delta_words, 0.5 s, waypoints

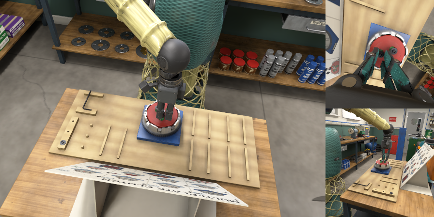R 55 626 490, -1 100 0, 15 0 99, 17. Camera 752, 6 78 63, 100 -8 0

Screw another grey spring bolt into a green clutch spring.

R left 2 down 1 away 8 ccw 55
